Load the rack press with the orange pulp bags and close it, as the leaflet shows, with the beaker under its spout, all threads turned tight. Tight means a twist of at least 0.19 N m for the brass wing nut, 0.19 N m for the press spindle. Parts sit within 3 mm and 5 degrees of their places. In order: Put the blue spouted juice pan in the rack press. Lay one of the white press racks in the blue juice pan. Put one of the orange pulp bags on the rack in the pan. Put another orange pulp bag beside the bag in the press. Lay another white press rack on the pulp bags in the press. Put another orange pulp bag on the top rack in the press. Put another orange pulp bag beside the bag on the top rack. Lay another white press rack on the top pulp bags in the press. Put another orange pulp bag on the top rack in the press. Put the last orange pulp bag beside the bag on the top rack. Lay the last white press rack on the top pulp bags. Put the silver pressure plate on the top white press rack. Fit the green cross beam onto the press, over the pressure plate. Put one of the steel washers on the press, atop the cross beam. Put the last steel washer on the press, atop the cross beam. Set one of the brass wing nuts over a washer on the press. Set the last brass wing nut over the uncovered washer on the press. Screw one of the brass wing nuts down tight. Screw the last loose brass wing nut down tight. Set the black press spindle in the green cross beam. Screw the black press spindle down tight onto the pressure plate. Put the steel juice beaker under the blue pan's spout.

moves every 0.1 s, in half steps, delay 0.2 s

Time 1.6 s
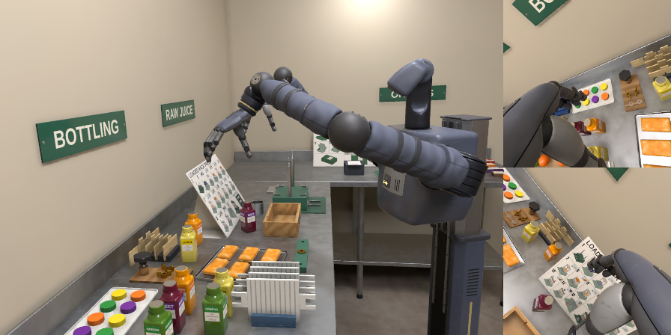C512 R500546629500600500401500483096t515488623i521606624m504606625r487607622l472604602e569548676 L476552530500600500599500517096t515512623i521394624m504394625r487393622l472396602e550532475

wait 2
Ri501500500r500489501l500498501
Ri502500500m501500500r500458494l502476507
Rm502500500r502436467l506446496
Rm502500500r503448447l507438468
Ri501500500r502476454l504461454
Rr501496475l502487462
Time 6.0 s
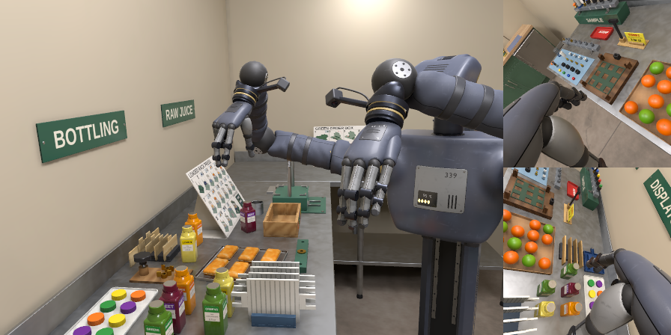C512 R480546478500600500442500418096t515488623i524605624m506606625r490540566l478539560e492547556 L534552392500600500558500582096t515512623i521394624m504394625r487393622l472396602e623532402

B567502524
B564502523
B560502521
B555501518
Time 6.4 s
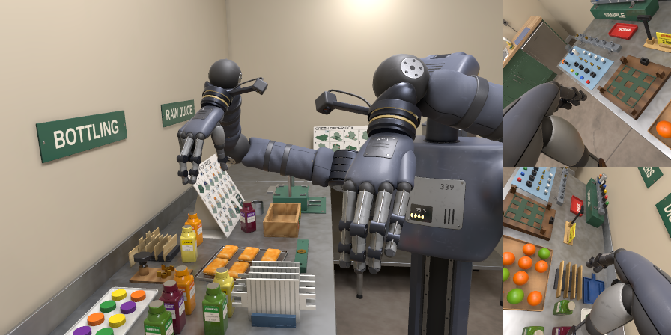C512 R469546446500600500448500414096t515488623i524605624m506606625r490540566l478539560e478547529 L528553363500600500552500586096t515512623i521394624m504394625r487393622l472396602e618532383

R501498504 B549501516
L501498504 B543501515
B537501514
B530501510
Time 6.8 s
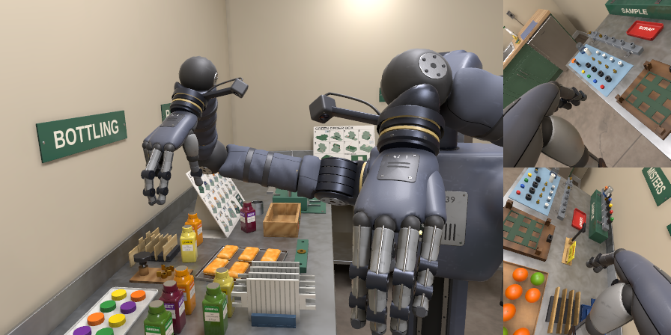C512 R460546416500600500453500412096t515488623i524605624m506606625r490540566l478539560e464548500 L524553337500600500547500588096t515512623i521394624m504394625r487393622l472396602e613532363

R503498503 B522501507
B514500503
B506500501
hold
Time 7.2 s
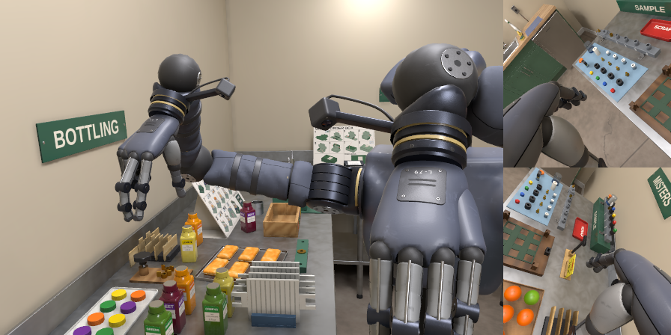C512 R456546398500600500457501410096t515488623i524605624m506606625r490540566l478539560e457548482 L523553321500600500543500590096t515512623i521394624m504394625r487393622l472396602e610532350

hold
hold
hold
hold
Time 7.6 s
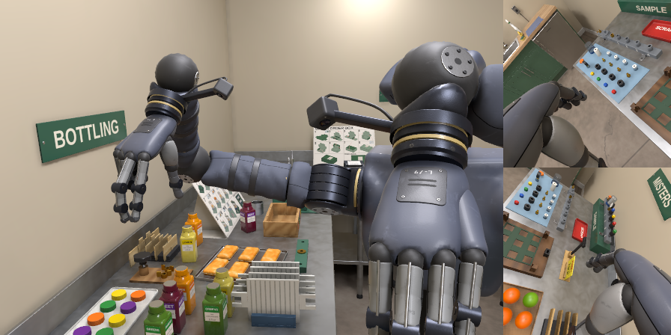C512 R456546399500600500457500410096t515488623i524605624m506606625r490540566l478539560e457548482 L523552322500600500543500590096t515512623i521394624m504394625r487393622l472396602e610532350

hold
hold
R467526511501514504500t500501500i500499500m500499500
R435556522504528507500
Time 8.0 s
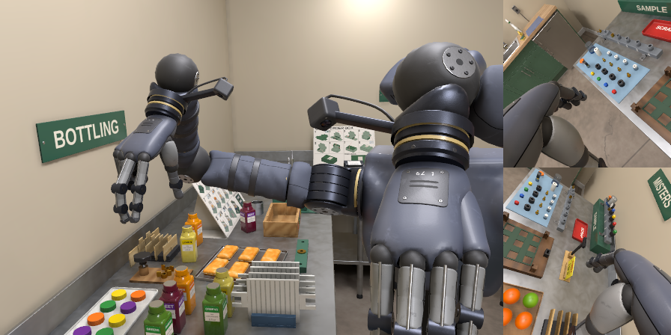C512 R456546398500600500457500410096t515488623i524605624m506606625r490540566l478539560e457548482 L523553322500600500543500590096t515512623i521394624m504394625r487393622l472396602e610532350

R420572528506536508500
R422574529506536508500m500499500
R429574526508534509500
R434576526508534509500
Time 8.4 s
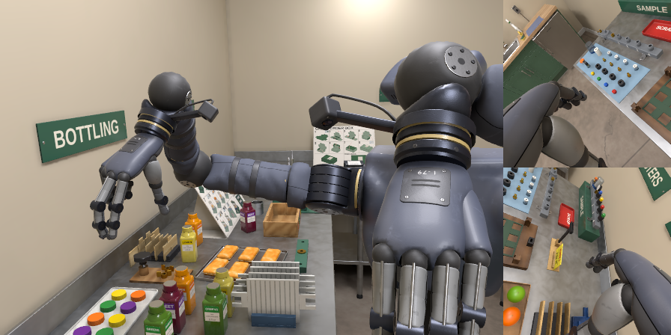C512 R442558403496600503439500420096t515489623i524604624m506606625r490540566l478539560e457554488 L523552322500600500543500590096t515512623i521394624m504394625r487393622l472396602e610532350

R434578526508536509500
R434580526508536507500
R434580524508534507500
R432580523508534507500
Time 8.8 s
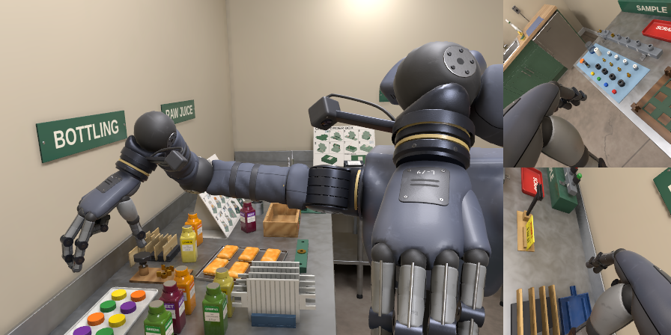C512 R427574409492599511421500439096t515489623i524604624m506605625r490540566l478539560e457559492 L523552322500600500543500590096t515512623i521394624m504394625r487393622l472396602e610532350

R432578525508536507500
R432578525509536505500
R432578525509536505500
R433580528510536503500e496502474
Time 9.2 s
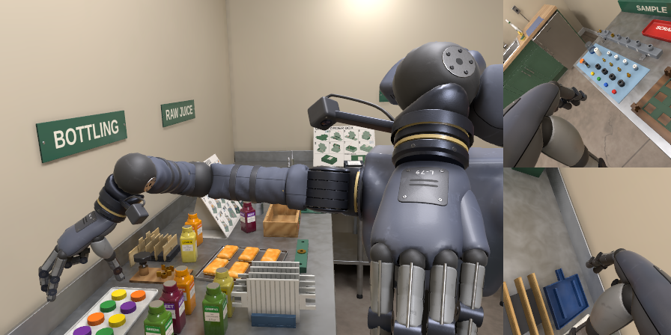C512 R413591415492598520408500462096t515489623i524604624m506605625r490540566l478539560e457561491 L523552322500600500543500590096t515512623i521394624m504394625r487393622l472396602e610532350

R435580528510534503500e493498467
R435578528510534503500
R436580526511534504500
R437584527512534502500
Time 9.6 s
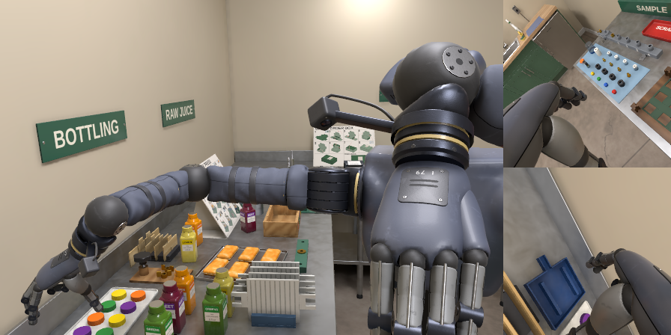C512 R398609421497596528401501487096t515489623i524604624m506605625r490540566l478539560e455561484 L523553322500600500543500590096t515512623i521394624m504394625r487393622l472396602e610532350

R440586526510534501500
R446582525508532500500
R466550515504520499500
hold
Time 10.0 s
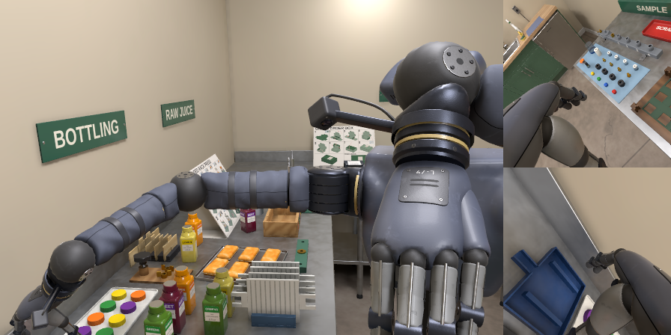C512 R387625427504594535401500510096t515489623i524604624m506605625r490540566l478539560e454564474 L523552322500600500543500590096t515512623i521394624m504394625r487393622l472396602e610532350

R502500499
hold
hold
hold
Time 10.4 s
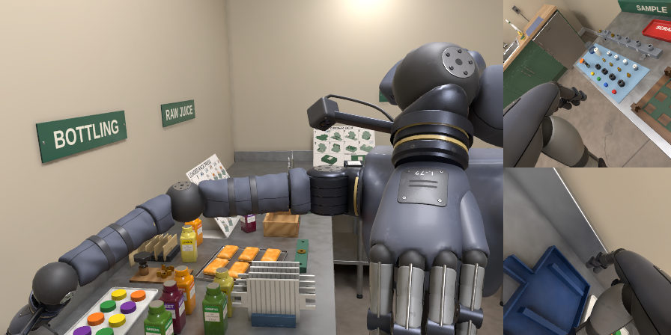C512 R382631429507593537402500519096t515489623i524604624m506605625r490540566l478539560e454567467 L523552322500600500543500590096t515512623i521394624m504394625r487393622l472396602e610532350

hold
hold
R500498500
hold
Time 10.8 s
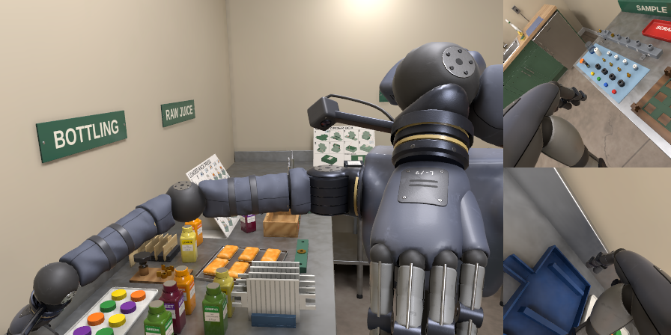C512 R382631428507593537402500519096t515489623i524604624m506605625r490540566l478539560e454567467 L523553321500600500543500590096t515512623i521394624m504394625r487393622l472396602e610532350

hold
hold
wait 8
R502524499
R505546497
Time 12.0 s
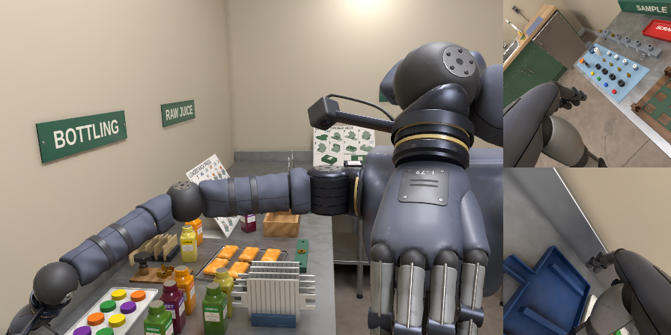C512 R382631428507593536402500519096t515489623i524604624m506605625r490540566l478539560e454567467 L523552322500600500543500590096t515512623i521394624m504394625r487393622l472396602e610532350

R505554497502498501500
R502550499
R502540501
R502530501
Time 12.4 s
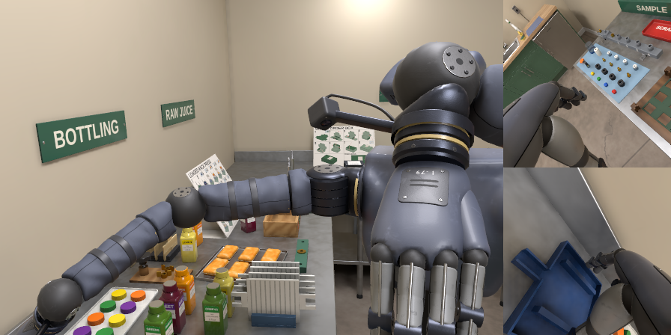C512 R383642428507593537402500518096t515489623i524604624m506605625r490540566l478539560e454571464 L523553322500600500543500590096t515512623i521394624m504394625r487393622l472396602e610532350

R500516500
hold
hold
Rt500509501i500493501m500496500
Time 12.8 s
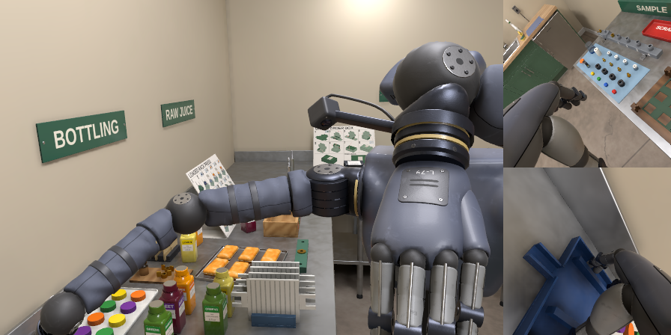C512 R383646428507593537402500518096t515489623i524604624m506605625r490540566l478539560e455573463 L523552322500600500543500590096t515512623i521394624m504394625r487393622l472396602e610532350

Rt500510501i500492501m500495500
Rt500509501i500492501m500495500
Rt500502500i500493500m500495500
Ri501493500m500495500
Ri501493500m500495500
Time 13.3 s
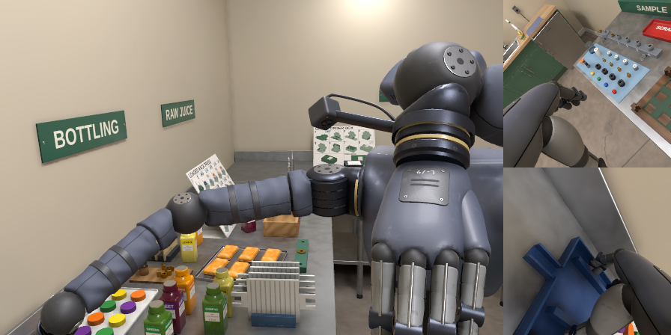C512 R383645428506593537402499518087t515496624i523598625m506599625r490540566l478539560e455573463 L523552322500600500543500590096t515512623i521394624m504394625r487393622l472396602e610532350

Ri501499501m500495500
Rt500510501i500494501m500497500
R502502501t500525501i500487501m500491500r500501498l501500498
Rt501538499i499480501m500484499r500500497
Rt502541497i499477500m500481498r500500497l501500497
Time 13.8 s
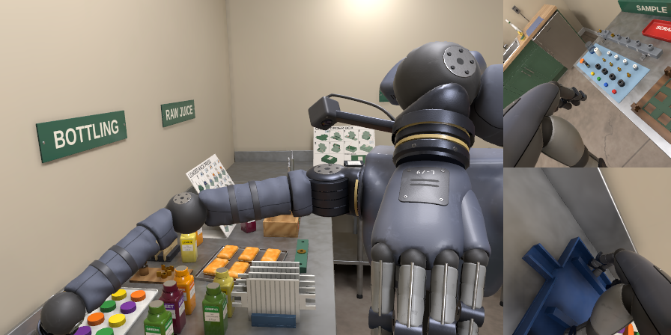C512 R383645428506593537402499518084t515497624i523596625m506596625r490540566l478539560e455573463 L523552322500600500543500590096t515512623i521394624m504394625r487393622l472396602e610532350

Ri499477500m500481498r500500497
Rt502540496r500500497l501500497
Rr500500497
Rr500500497l500500498
Rr500500497l500500498
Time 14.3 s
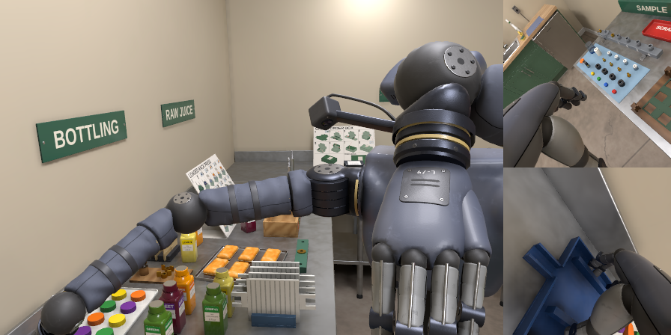C512 R383645428506593537402499518082t515499624i523595625m506596625r490540562l479539556e455573463 L523552322500600500543500590096t515512623i521394624m504394625r487393622l472396602e610532350

hold
R500500500r500501498l500501498
R500488500
R500472500e500480508
R501440498500494500500r500501499l500501499
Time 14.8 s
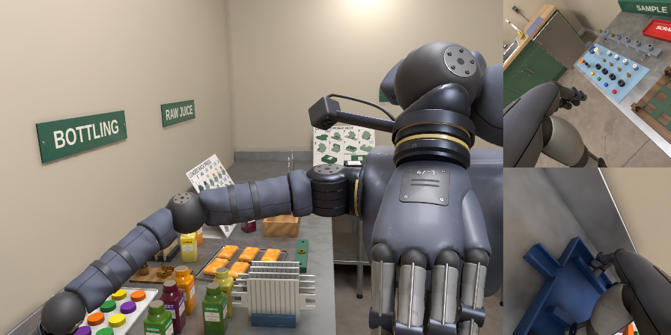C512 R383645428506593537402500518081t516499624i523595625m506596625r490540558l479540553e455573464 L523552322500600500543500590096t515512623i521394624m504394625r487393622l472396602e610532350

R507414496500484500500
R519400487500468500500
R532400476500452500500r499501499l500501499
R543408467500446500500
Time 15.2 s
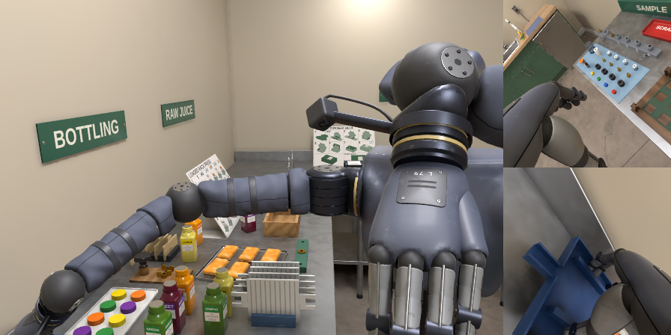C512 R384632427504593538400500510081t516499624i524595625m507596625r490541557l478541552e454567468 L523553321500600500543500590096t515512623i521394624m504394625r487393622l472396602e610532350

R551416463500446500500
R560422462500446500500
R568424462500446500500
R574430462501446498500
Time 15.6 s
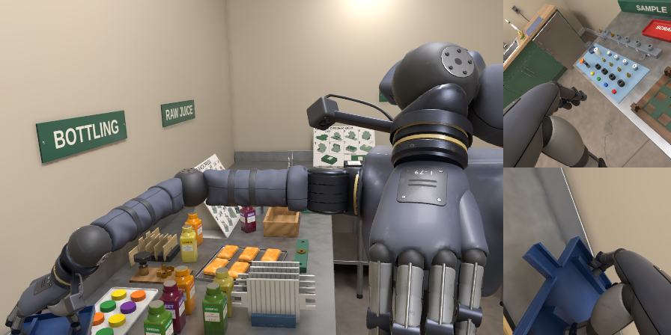C512 R393614420488593536405500470081t516499624i524595625m507596625r490542556l478542551e455563483 L523553322500600500543500590096t515512623i521394624m504394625r487393622l472396602e610532350

R576436463501444498500
R582442464501444498500
R586446466501446498500
R589450469498446499500
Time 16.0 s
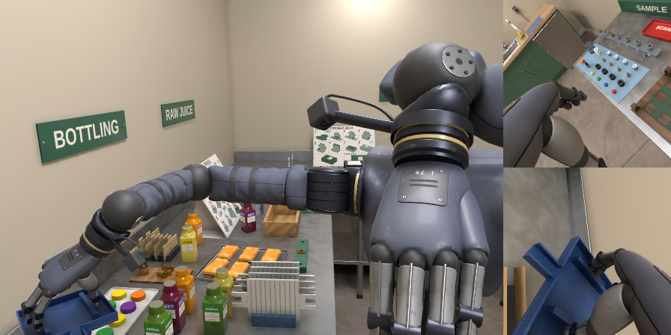C512 R408600412475592529425500434081t516499624i524595625m507596625r490542556l478542551e457562491 L523553322500600500543500590096t515512623i521394624m504394625r487393622l472396602e610532350

R591454469498446499500
R592458472501446498500
R595462470501446498500
R597464471501446498500
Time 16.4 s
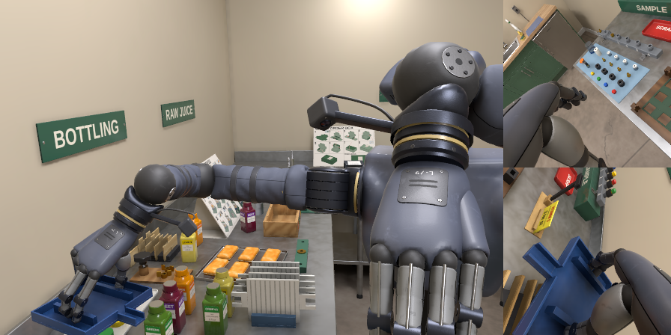C512 R429589404465592515462500408081t516499624i524595625m507596625r490542556l478542551e459562497 L523552322500600500543500590096t515512623i521394624m504394625r487393622l472396602e610532350

R598468473501446498500
R598470473501446498500
R598472473499446498500
R597472475499444498500e498486487
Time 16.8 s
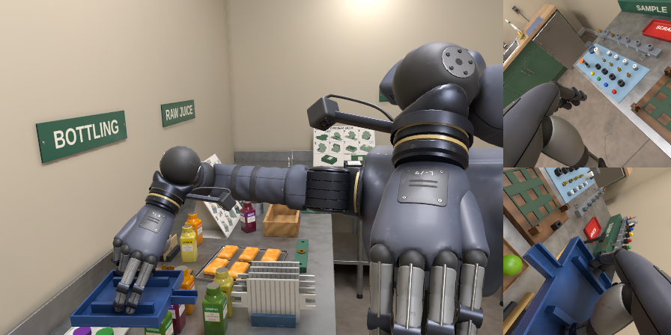C512 R449582397462592500501501400081t516499624i524595625m507596625r490542556l478542551e459561497 L523553322500600500543500590096t515512623i521394624m504394625r487393622l472396602e610532350

R599474476501444498500e496482480
R601476477501446498500e492482470
R601478477501446498500e492482466
R599478478501446498500
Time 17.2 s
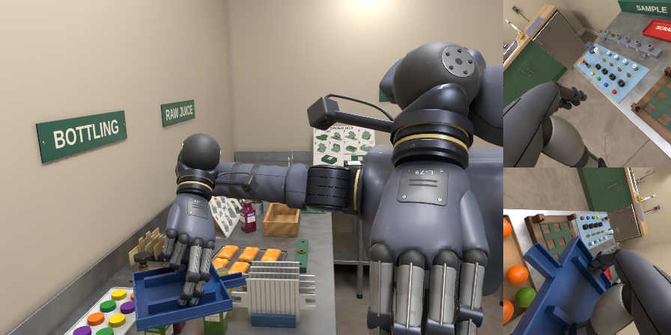C512 R470577392465592485541500409081t516499624i524595625m507596625r490542556l478542551e457558492 L523553322500600500543500590096t515512623i521394624m504394625r487393622l472396602e610532350

R596478479501446498500
R598480480501446498500
R600482480501446498500
R601484483501446498500
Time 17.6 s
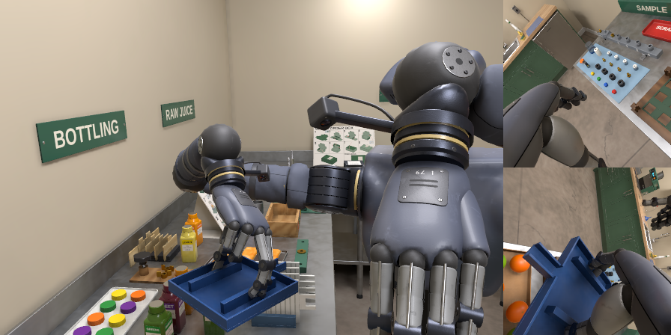C512 R489573387472592474570501429081t516499624i524595625m507596625r490542556l478542551e456555486 L523552322500600500543500590096t515512623i521394624m504394625r487393622l472396602e610532350

R603484485501444498500e500474433
R602488487501444498500e503474428
R593490491501450498500e506482426
R558494495501468498500e503490455
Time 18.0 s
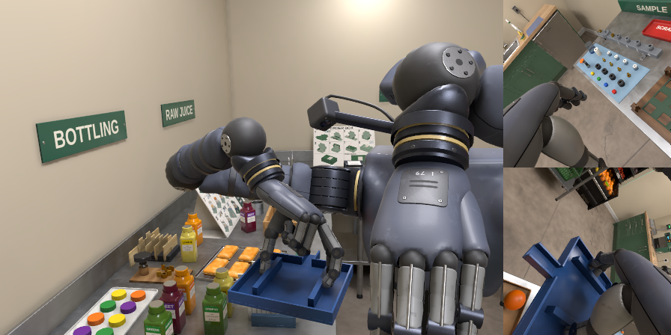C512 R514570383488593465595501468081t516499624i524595625m507596625r490542556l478542551e456548468 L523553321500600500543500590096t515512623i521394624m504394625r487393622l472396602e610532350

R521498500
hold
hold
hold
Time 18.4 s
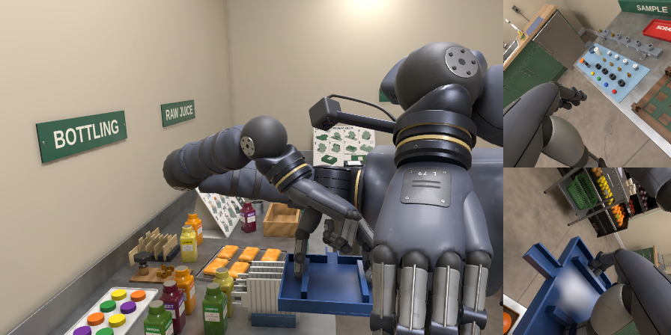C512 R522570382493593464598500482081t516499624i524595625m507596625r490542556l478542551e456547462 L523553321500600500543500590096t515512623i521394624m504394625r487393622l472396602e610532350

hold
R502496501
hold
hold
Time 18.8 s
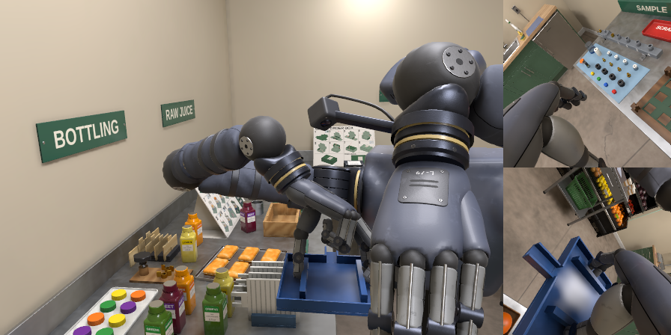C512 R522570382493593464598500482081t516499624i524595625m507596625r490542556l478542551e456547462 L523553321500600500543500590096t515512623i521394624m504394625r487393622l472396602e610532350

hold
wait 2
B497500499
B493500499
B487500498
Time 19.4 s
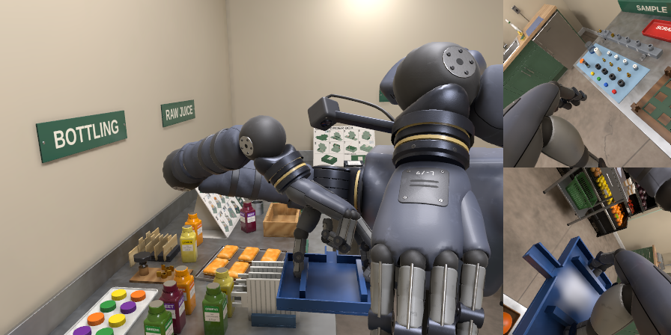C512 R522570382493593464598500482081t516499624i524595625m507596625r490542556l478542551e456547462 L523553322500600500543500590096t515512623i521394624m504394625r487393622l472396602e610532350

R503494505498500501500 B482500496
B476500495
B472500494
B467500493
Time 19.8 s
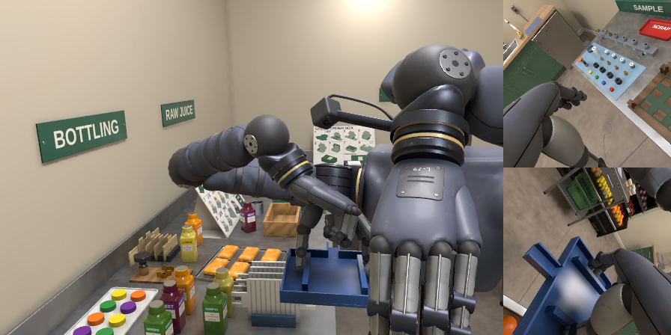C512 R524570390493593463598500481081t516499624i524595625m507596625r490542556l478542551e459547470 L525553329500600500544500590096t515512623i521394624m504394625r487393622l472396602e612532357

B462500492
B457500492
B453500491
B449501490
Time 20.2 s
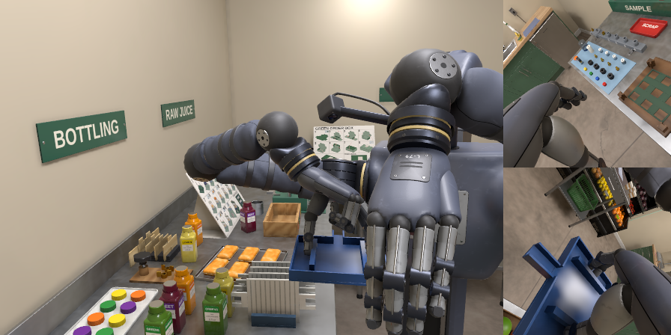C512 R529570403492593463598500479081t516499624i524595625m507596625r490542556l478542551e464547482 L528553342500600500546500589096t515512623i521394624m504394625r487393622l472396602e616532366

B445501489
B441501489
B438501490
B435501489
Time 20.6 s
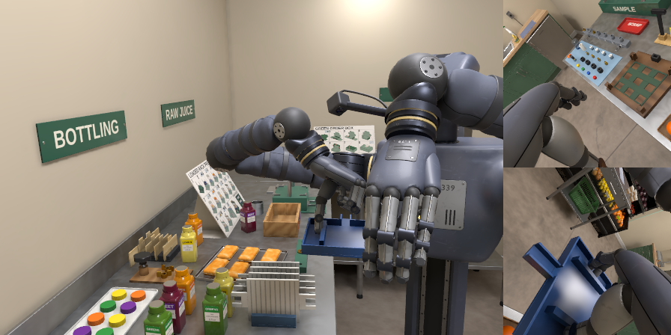C512 R538570429491593464597500476081t516499624i524595625m507596625r490542556l478542551e478547513 L536553368500600500549500587096t515512623i521394624m504394625r487393622l472396602e625532391

B433501488
B431501487
B429501487
B427501487
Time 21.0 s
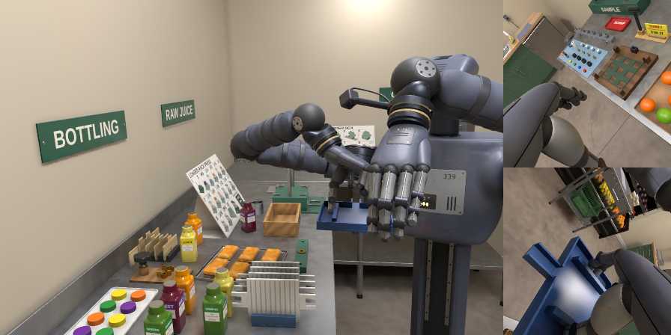C512 R548570453489593464596500473081t516499624i524595625m507596625r490542556l478542551e489547535 L544553392500600500552500586096t515512623i521394624m504394625r487393622l472396602e632532409

B425501487
B425501486
B425501486
R502498501 B425501486
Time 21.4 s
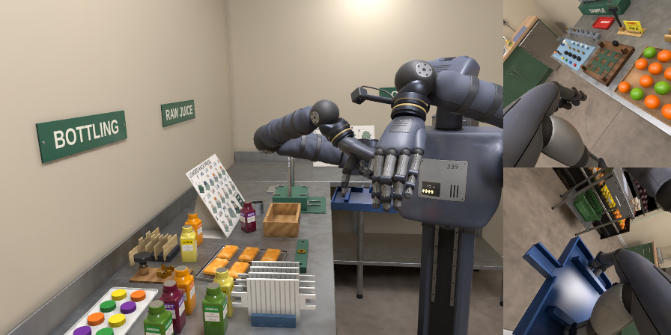C512 R563570483488593464595500469081t516499624i524595625m507596625r490542556l478542551e506547567 L556553423500600500555500583096t515512623i521394624m504394625r487393622l472396602e644532436

B425501486
B425501486
B427501487
B428501487
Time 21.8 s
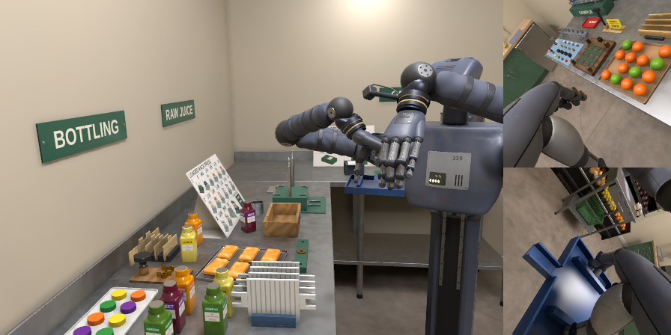C512 R578570514487593465594500465081t516499624i524595625m507596625r490542556l478542551e526547600 L569553453500600500559500581096t515512623i521394624m504394625r487393622l472396602e658532463

B430501487
B432501488
B435501488
B438501488
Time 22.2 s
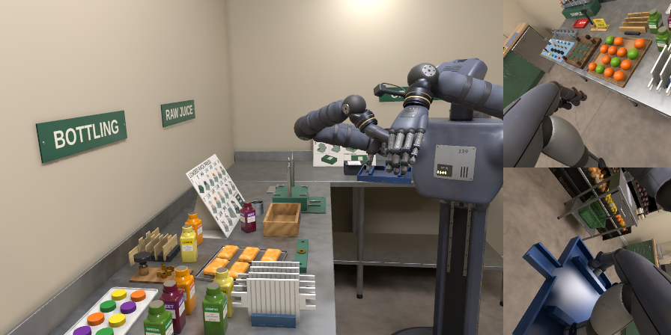C512 R596570545485593465592500460081t516499624i524595625m507596625r490542556l478542551e550547637 L584552485500600500562500578096t515512623i521394624m504394625r487393622l472396602e675532494

B442501489
B445500491
Rm499480499r500501499 B448500492
B452500491
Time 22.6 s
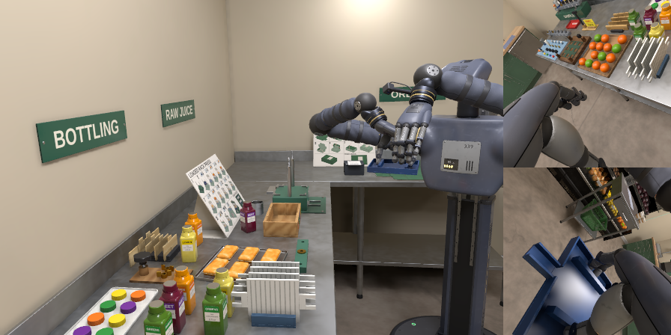C512 R611570568484593466590500457081t516499624i524595625m507596625r490542556l478542551e568547661 L597552509500600500565500576096t515512623i521394624m504394625r487393622l472396602e688532514

B457501490
B462500492
B466500494
B471500495
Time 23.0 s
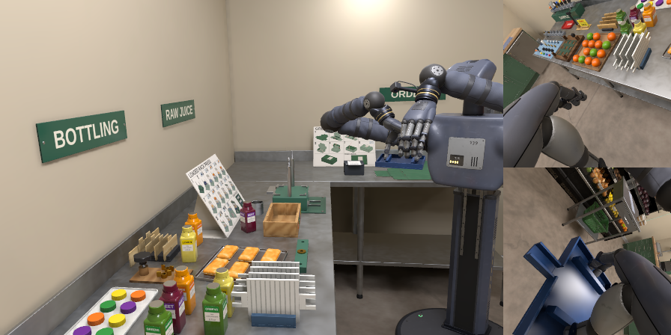C512 R622570585483593466589500455081t516499624i524595625m506595626r490543556l478542551e581547679 L606552526500600500567500574096t515512623i521394624m504394625r487393622l472396602e697532529

B476500495
B482500496
B487500497
B492500498
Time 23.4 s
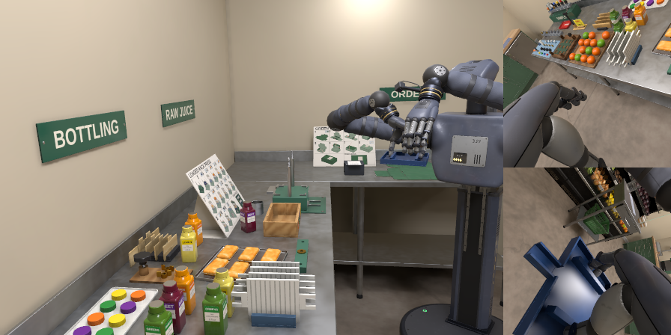C512 R629570594482593467589500454081t516499624i524595625m506595626r490543555l478542551e589547689 L612552535500600500568500574096t515512623i521394624m504394625r487393622l472396602e703532537

B497500498
B502500495
B506500488
B510500479
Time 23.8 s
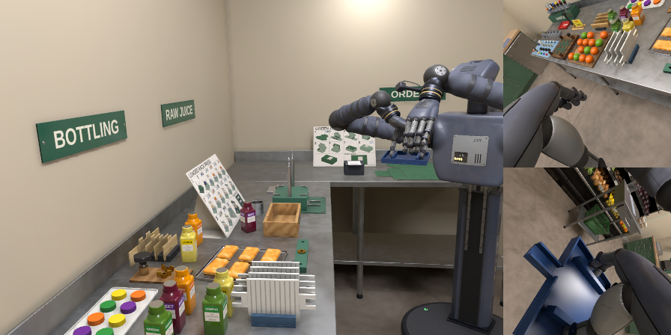C512 R629570596482593467588500453081t516499624i524595625m506595626r490543555l478542551e590547691 L613552537500600500568500573096t515512623i521394624m504394625r487393622l472396602e704532538

B514500470
R497498503 L497500503 B518500462
B521499455
L498500501 B525499449
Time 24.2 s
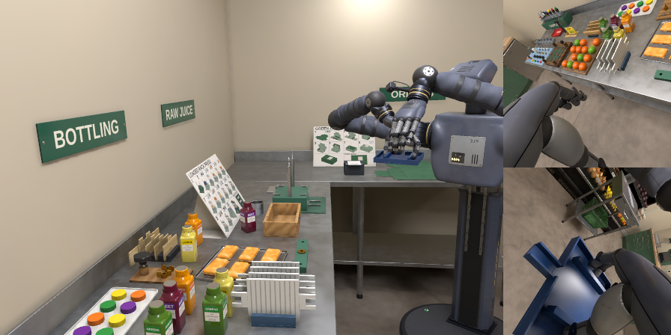C512 R621570599480593468584500446081t516499624i524595625m506595626r490543555l478542551e590547698 L600552542500600500574500567096t515512623i521394624m504394625r487393622l472396602e691532536

B528499443
B531498437
R499498502 B533498431
L499500504 B536498428
